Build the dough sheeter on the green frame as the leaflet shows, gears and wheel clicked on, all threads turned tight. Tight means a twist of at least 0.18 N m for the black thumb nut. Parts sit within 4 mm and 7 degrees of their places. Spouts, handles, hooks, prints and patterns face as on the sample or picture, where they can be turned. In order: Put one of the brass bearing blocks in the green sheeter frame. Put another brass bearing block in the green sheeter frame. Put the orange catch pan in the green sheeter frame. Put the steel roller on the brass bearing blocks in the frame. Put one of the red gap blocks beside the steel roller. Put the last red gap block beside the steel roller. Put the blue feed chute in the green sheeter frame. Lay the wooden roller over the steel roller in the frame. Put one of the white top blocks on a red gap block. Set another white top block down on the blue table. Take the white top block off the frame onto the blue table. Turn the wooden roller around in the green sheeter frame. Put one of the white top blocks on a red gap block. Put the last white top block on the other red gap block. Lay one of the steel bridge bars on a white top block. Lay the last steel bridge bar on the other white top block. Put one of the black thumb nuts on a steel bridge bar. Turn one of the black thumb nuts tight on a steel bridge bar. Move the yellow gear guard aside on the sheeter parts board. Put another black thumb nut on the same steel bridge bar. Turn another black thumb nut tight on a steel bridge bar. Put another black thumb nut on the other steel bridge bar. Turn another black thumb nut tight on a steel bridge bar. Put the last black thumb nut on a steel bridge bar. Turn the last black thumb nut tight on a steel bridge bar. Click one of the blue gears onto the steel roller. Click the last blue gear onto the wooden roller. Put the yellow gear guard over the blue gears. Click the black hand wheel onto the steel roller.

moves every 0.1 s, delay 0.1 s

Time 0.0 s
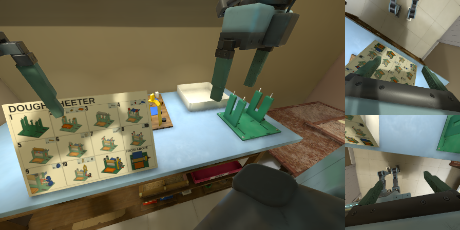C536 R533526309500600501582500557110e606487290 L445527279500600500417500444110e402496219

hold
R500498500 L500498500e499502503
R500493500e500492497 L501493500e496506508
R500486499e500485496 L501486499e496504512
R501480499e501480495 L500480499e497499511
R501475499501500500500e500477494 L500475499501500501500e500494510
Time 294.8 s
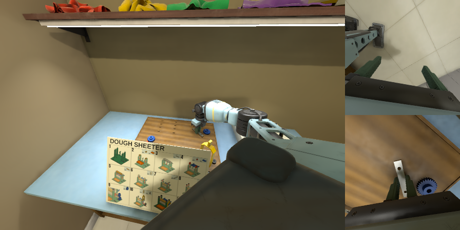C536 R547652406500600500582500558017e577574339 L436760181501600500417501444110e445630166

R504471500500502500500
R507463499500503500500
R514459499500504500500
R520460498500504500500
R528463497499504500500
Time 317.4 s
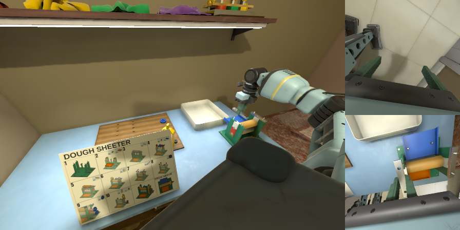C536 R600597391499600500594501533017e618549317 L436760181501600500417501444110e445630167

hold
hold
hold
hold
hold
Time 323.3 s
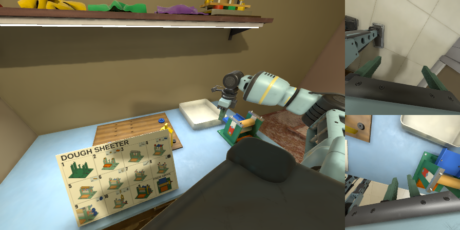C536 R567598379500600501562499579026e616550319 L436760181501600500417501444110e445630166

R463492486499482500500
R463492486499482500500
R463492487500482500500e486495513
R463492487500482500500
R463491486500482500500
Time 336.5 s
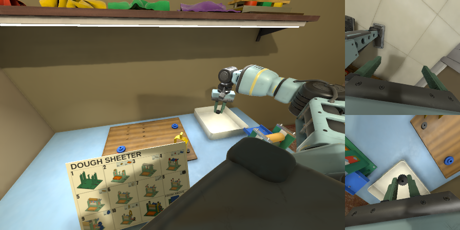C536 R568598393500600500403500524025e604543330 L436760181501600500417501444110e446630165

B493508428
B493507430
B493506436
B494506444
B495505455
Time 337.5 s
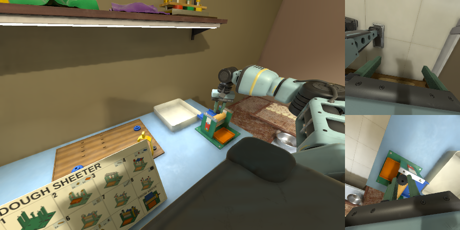C536 R568598393500600500403500524025e607543327 L436760181501600500417501444110e444630167

hold
hold
R498506500
R495513501
R496515501
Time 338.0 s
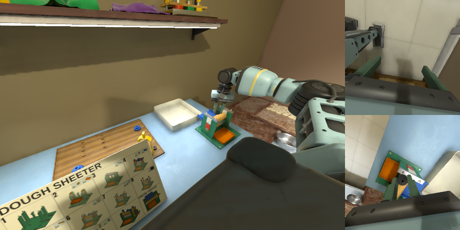C536 R568600393500600500403500524025e607543327 L436760181501600500417501444110e445630167

R498512501
R500508500
R500504500
R500502500
R500502500
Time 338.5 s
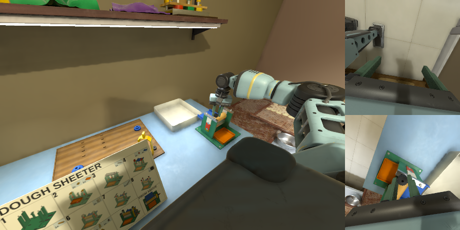C536 R567604394500600500403500524025e606544328 L436760181501600500417501444110e445630166

hold
hold
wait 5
R501502500501500500500
R502504500
R502505500
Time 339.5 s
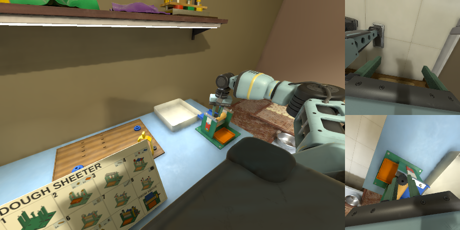C536 R567605394500600500403500524025e606544328 L436760181501600500417501444110e445630166

R501505500
R500505500
R500506500
R500506500
R500505500
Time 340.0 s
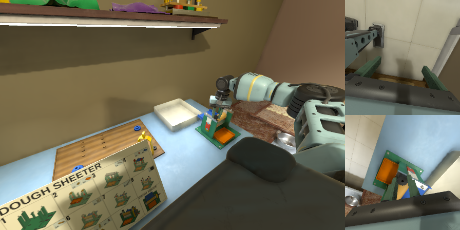C536 R568608394500600501403500524025e607545328 L436760181501600500417501444110e445630166

hold
hold
R500501500501506500500
R500501500501521500500
R500501500500534501500
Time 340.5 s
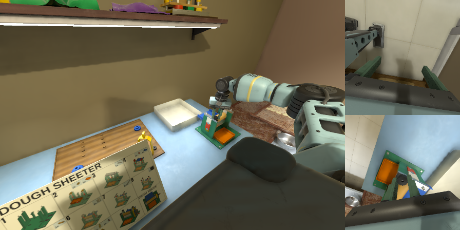C536 R568609394500600501404500527025e607545328 L436760181501600500417501444110e445630167

R500501500500538501500
R500502500500539500500
R500502500500540501500
R500501500500540501500
R500501500500539500500
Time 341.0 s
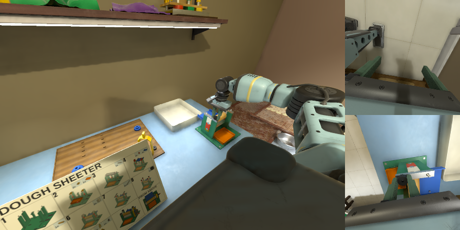C536 R568609394500600501450499587025e607546328 L436760181501600500417501444110e445630167

R500502499501539500500
R500502499501539501500
R500501499500539501500
R500501499500539501500
R500501499500539500500
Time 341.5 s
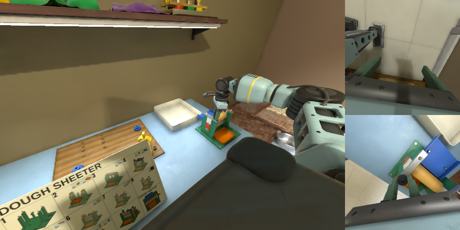C536 R567609394500600501514499599025e607547327 L436760181501600500417501444110e445630166

R500502499500539500500
R500502499500539501500
R500501498500539501500
R500502498500540500500
R500502498500539500500
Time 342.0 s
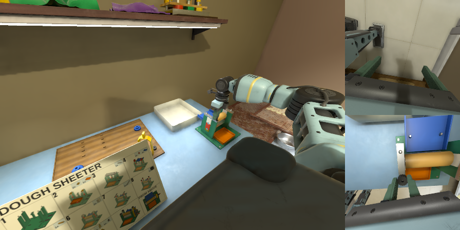C536 R568609394500600502577499563025e607547327 L436760181501600500417501444110e445630166

R500502498500539500500
R500501498500539500500
R499501498500539501500
R499501498500539501500
R499502498499539501500
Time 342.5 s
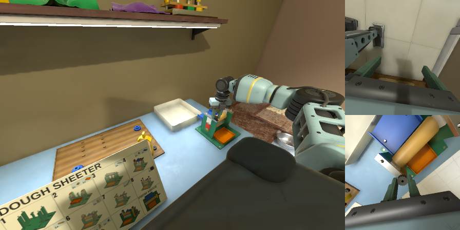C536 R568609394500600502599500487025e607548327 L436760181501600500417501444110e445630166

R499501498499539501500
R499501498500539501500
R499502498500539501500
R498502498500539501500
R498501498500539501500
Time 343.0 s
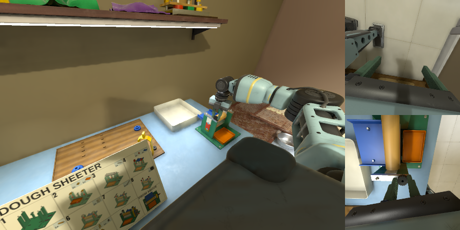C536 R568609394500600502570501428025e607549327 L436760181501600500417501444110e445630166

R498501498500539501500
R498501498500539501500
R498501499500539502500
R498501499501539502500
R498501499501537501500
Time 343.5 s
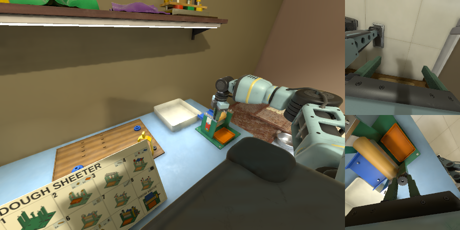C536 R568609394500600501503501400025e607549328 L436760181501600500417501444110e444630166

R498501499500524501500
R498501499500509501500
hold
hold
R500500500500500500500
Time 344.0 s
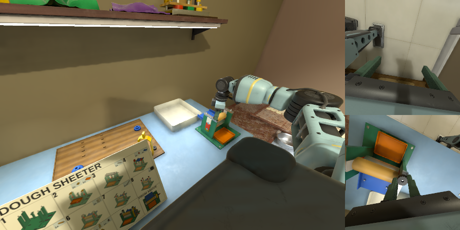C536 R568609394500600501466501406025e607549327 L436760181501600500417501444110e444630166

hold
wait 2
R499500500500477500510
R498501500500455500507
R498501499500447500500
R498501499500445500500
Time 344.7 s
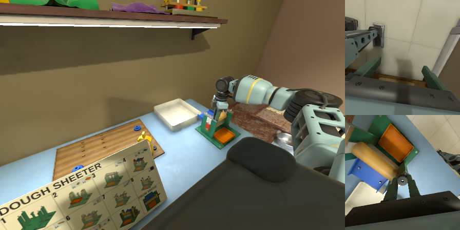C536 R568609394500600501508501400025e607550327 L436760181501600500417501444110e444630166

R498501499500444500500
R499501499500444500500
R500500500500445500500e500497500
R500500500500445499500
R500500501500445499500
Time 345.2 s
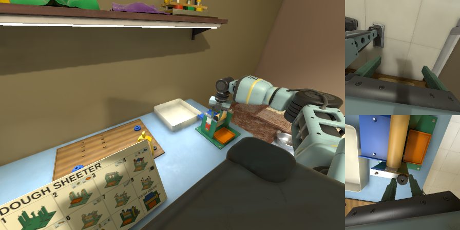C536 R567609394500600502594501467032e607550327 L436760181501600500417501444110e444630167

R500501500499445499500
R500500500500445500500
R500500500500445500500
R501500500500445499500
R500500500500445499500e499497501
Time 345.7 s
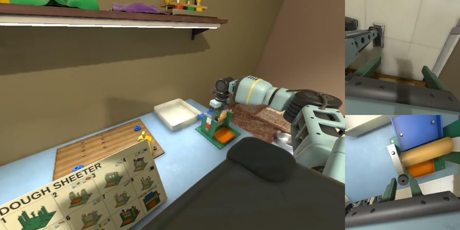C536 R567610394500600501583500556032e607550327 L436760181501600500417501444110e444630167

R500500500499445500500
R500499500500445500500
R500501500500445499500
R500500500500445499500
R500500500500444500500
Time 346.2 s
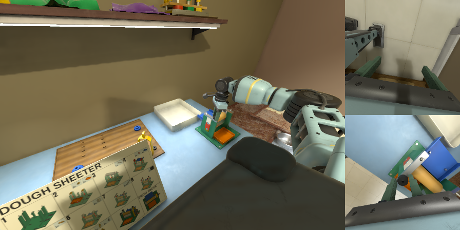C536 R567610394500600501493499600032e607550328 L436760181501600500417501444110e444630167

R500500500500445500500
R500501500500445499500e500497500
R500500500500445499500
R500499500500445500500
R500500500499450500487
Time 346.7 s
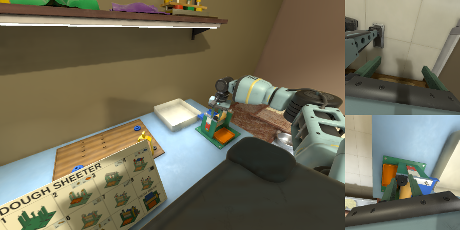C536 R567610394500600502410499544032e607550327 L436760181501600500417501444110e445630167

R500500500500486500500
R500501500500530500500
R499500500500551500500
R499500500500555501500
R499500500500555501491e500497500
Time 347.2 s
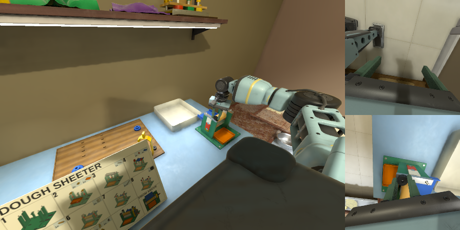C536 R568610394500600501422499562026e607550328 L436760181501600500417501444110e444630167

R499500500500555500500
R499500500500555500500
R499500499500555501500
R499500499501555501500
R499500499501555501500
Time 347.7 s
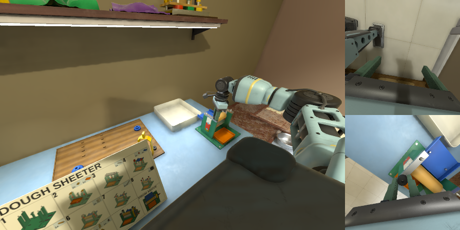C536 R567610394500600501514499599025e607550327 L436760181501600500417501444110e444630166

R499500499501555501500
R499500499500555500500e500497500
R499500499500555500500
R499500499500555500500
R499500499500555501500
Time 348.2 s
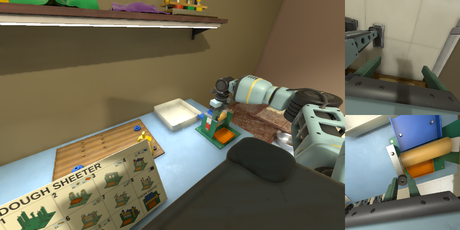C536 R568609394500600501596500528025e607550327 L436760181501600500417501444110e445629166

R499500498501555501500
R499500498500555500500
R498500498500555501500e500498500
R498500498500555501500
R498500499500555501500
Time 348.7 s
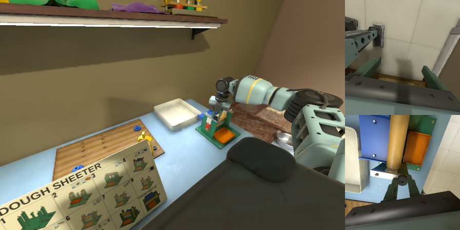C536 R568610394500600502579501439025e607550327 L436760181501600500417501444110e444630166

R498500499500555501500
R498500499500555501500
R498500499500555501500
R498500499501553501500e501497499
R498500499501534501500
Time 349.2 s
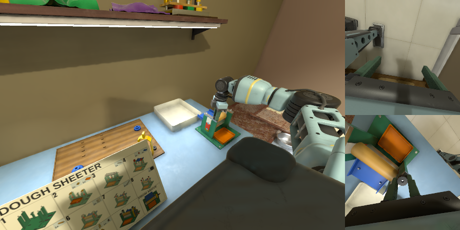C536 R568610394501600500487501401025e606550328 L436760181501600500417501444110e444630166

R498500499501512501500
hold
hold
R500500500500500500500
hold
hold
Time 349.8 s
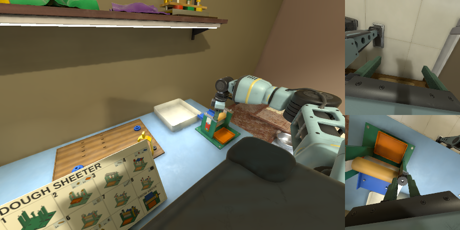C536 R568610394500600501466501406025e607550328 L436760181501600500417501444110e444630167

hold
R499500500500476501510
R498500499500453500507
R498500499500445500500
R500500500500445500500
R501500500500445500500
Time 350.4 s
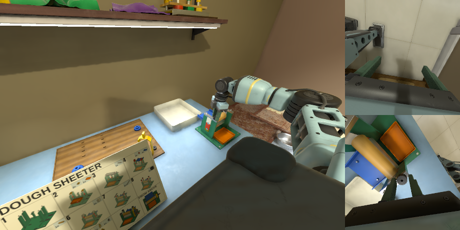C536 R567610394500600501521501402032e607550328 L436760181501600500417501444110e444630167

R500500500500445500500
R500500500500445499500e499497501
R500500500500445499500
R499499500500445500500
R500501500499445500500
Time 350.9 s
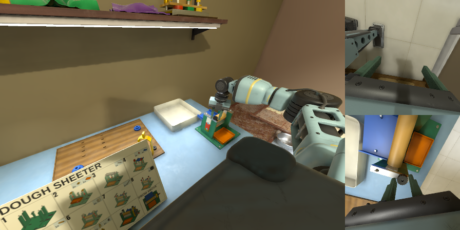C536 R567610394500600502595501469032e607550328 L436760181501600500417501444110e444630167

R500500500500445499500
R500500500500445499500
R500500500500445500500
R500500500500445500500e501497499
R500500500500445499500
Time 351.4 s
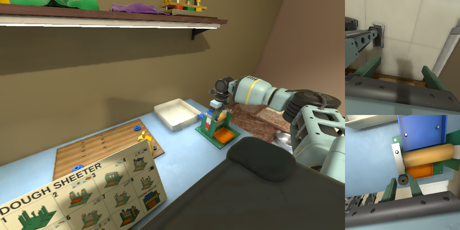C536 R567610394499600501575500566032e607551328 L436760181501600500417501444110e444630167

R500500500500445499500
R500501500500445499500
R501500500500445500500
R500500500499445500500
R500500500500445499500
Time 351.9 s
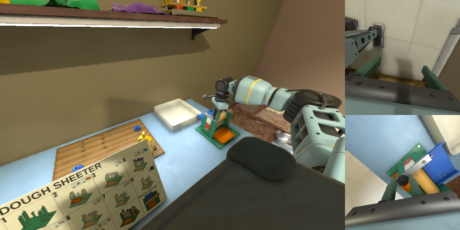C536 R567610394500600501480499598032e607550327 L436760181501600500417501444110e444630167

R500500500500445499500e500497500
R500500500500445500500
R499499501500445500500
R500500500500452500487
R500500500500491500500
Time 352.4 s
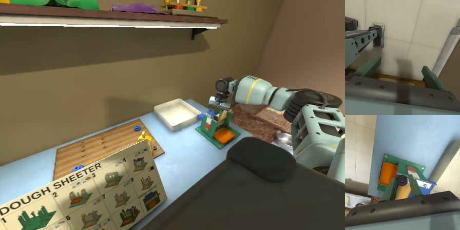C536 R567610394500600501405499532032e607550328 L436760181501600500417501444110e444630167

R501500500500533500500
R499500500500552500500
R499500500500555500500e499497501
R499500500500555501500
R499500500500555501490
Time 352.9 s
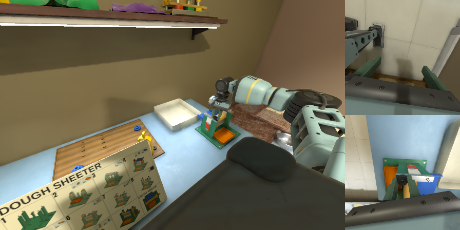C536 R568610394500600501430499572026e607550328 L436760181501600500417501444110e444630167

R499500500500555501500
R499500500501555501500
R499500499501555501500
R499500499501555501500
R499500499501555500500e501497499
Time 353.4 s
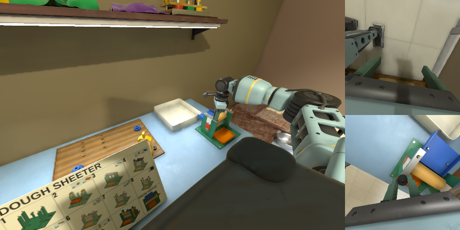C536 R567610394500600501527499596026e607550327 L436760181501600500417501444110e444630166

R499500499501556500500
R499500499501555501500
R499500498501555501500
R499500498500555500500
R499500498500555500500
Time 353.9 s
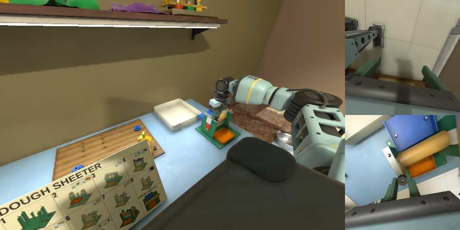C536 R568610394500600502597500525026e607550327 L436760181501600500417501444110e444630166

R499500498500555501500
R498500498500555501500e500497500
R498500498500555501500
R498500498500555501500
R498500498500555501500
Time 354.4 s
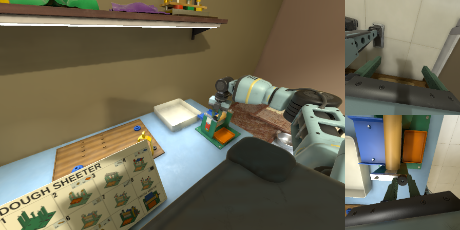C536 R568610394501600501562500422025e606550328 L436760181501600500417501444110e444630167

R498500499501555501500
R498500499501555501500
R498500499501551501500
R498500499501532501500
hold
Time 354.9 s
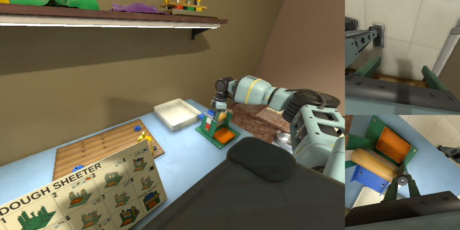C536 R568610394501600500476500403025e606550328 L436760181501600500417501444110e444630167

hold
R498500499501500501500
hold
hold
R500500500500500500500
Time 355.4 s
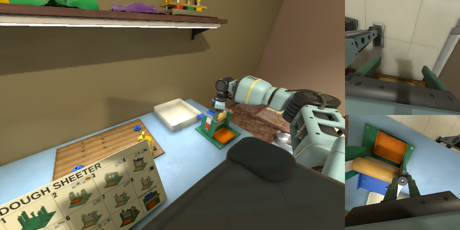C536 R568610394500600500466500406025e607551328 L436760181501600500417501444110e444630167

hold
hold
hold
R498500500501477501510
R498500500501455501507
R499500499500446500500
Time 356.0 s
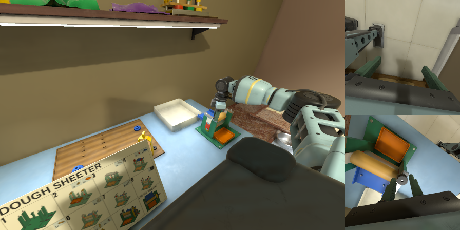C536 R567610394499600501488501401035e607551328 L436760181501600500417501444110e444630167

R500500500500445499500
R500500500500445499500
R500500500500445500500
R500500500500445500500e500497500
R500500500500445499500
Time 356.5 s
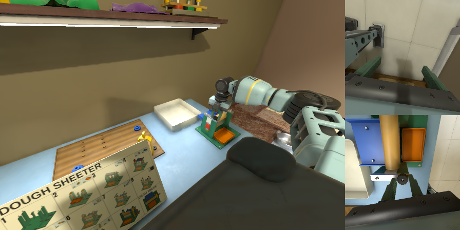C536 R567610394499600501580501439032e607551327 L436760181501600500417501444110e444630167

R500499500500445499500
R500501500499445499500
R500500500499445500500
R500500500500445500500
R500500500500445500500
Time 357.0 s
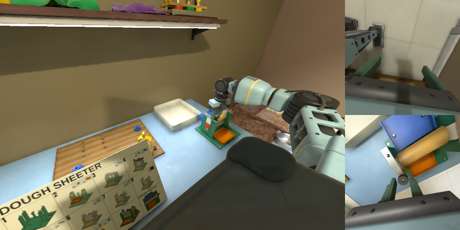C536 R567610394500600501592500538032e607551328 L436760181501600500417501444110e444630167

R500500500500445499500e500497500
R500500500500445499500
R500499500500445500500
R500500500500445500500
R500500500500445500500
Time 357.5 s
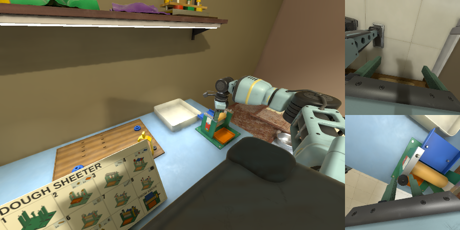C536 R567610394499600501514499599032e607551327 L436760181501600500417501444110e444630167

R500501500500445499500
R500500500500445499500
R500500500500444499500e500497500
R500500500500444500500
R500499500500445500500
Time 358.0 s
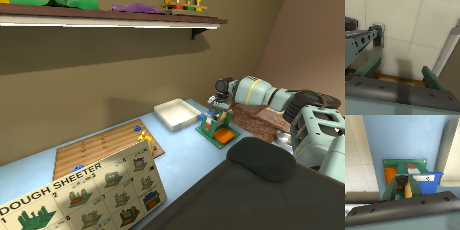C536 R567610394500600502415499552032e607551327 L436760181501600500417501444110e444630167

R501501500500450499486
R500500500500487500500
R500500500500530500500
R499500500500551501500
R499500500500555501500
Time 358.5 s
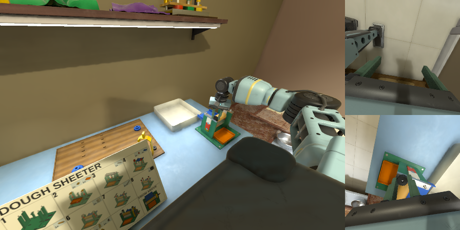C536 R568610394500600501411499545026e607551327 L436760181501600500417501444110e444630167

R499500500500555501500e500497500
R499500500500555501490
R499500500500555501500
R499500499501555501500
R499500499501555501500
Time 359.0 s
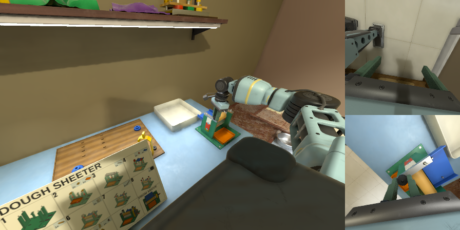C536 R568610394500600501494499600026e607551328 L436760181501600500417501444110e444630167

R499500499501555501500
R499500499501555501500
R499500499501555500500e501497499
R499500499500555500500
R499500499500555500500
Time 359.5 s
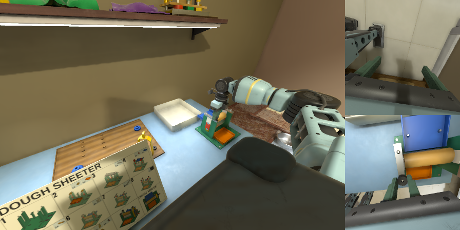C536 R567610394500600501583500556026e607551327 L436760181501600500417501444110e444630167

R499500499500555501500
R499499498501555501500
R499499498501555501500
R498499498500555501500
R498499499500555501500e500498500
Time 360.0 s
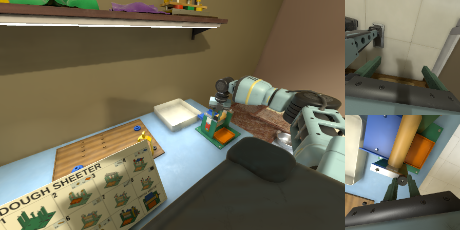C536 R568610394500600501590500456026e607551327 L436760181501600500417501444110e444630166

R498499499500555501500
R498499499500555501500
R498499499501555501500
R498499499501555501500
R498499499501553501500
